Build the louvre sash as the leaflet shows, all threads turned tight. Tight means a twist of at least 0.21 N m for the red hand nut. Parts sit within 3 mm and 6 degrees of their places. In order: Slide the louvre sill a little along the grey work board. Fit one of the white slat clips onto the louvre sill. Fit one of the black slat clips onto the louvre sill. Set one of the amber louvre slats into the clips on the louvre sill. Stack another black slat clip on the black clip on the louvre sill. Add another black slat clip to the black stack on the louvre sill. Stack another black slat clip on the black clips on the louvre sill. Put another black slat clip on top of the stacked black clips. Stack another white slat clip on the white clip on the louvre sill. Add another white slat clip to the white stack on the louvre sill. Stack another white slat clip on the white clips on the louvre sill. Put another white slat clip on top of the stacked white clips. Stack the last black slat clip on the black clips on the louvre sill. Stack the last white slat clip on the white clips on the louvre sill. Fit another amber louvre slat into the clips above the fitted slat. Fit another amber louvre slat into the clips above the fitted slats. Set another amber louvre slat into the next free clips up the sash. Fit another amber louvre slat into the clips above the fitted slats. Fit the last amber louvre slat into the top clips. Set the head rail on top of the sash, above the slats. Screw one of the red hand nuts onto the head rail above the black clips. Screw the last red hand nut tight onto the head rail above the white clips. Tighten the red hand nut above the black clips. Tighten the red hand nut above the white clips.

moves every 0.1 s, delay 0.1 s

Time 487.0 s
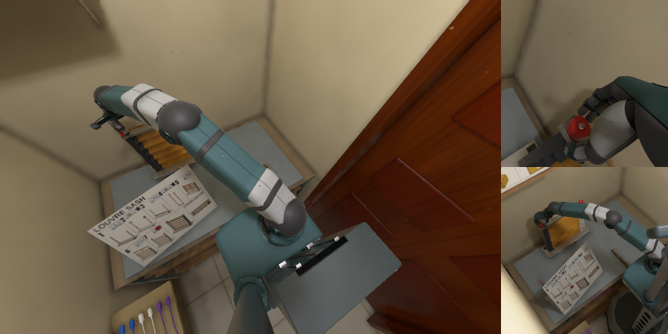C559 R359638375496600495420500560043t514518624i521576625m504575625e461569318

R498500496520468489500
R499500495528461489500
R500500495529463492500t500506500i500495500m500494500
R501500496520476496500t500512500i500489500m500488500
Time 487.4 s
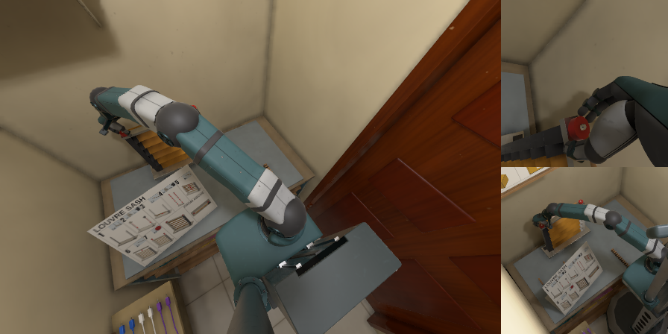C559 R359638375505598520404499527042t515519624i521575625m504575625e460568316

R500500498508490498500i500489500m500488500
Rt500502500i500499500m500499500
Rt501510497i499494498m501499498
R501501500499501500500t502523492i499487495m501496497
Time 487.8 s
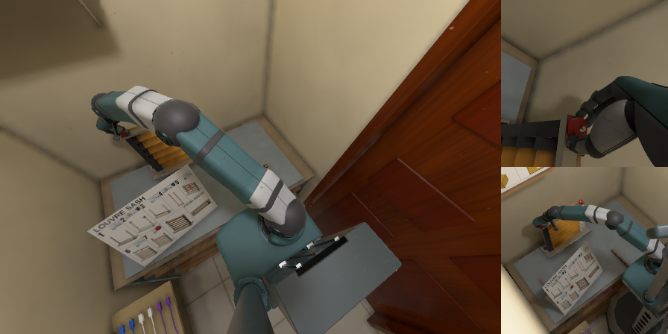C559 R359638375502593538400500505026t515526625i522568626m504566626e461565314

R500500501498502501500t503530488i499481493m501491496
R500500502493509501500
R500499504486516502500t503530488i499479493m500489496
R500499505483520503500
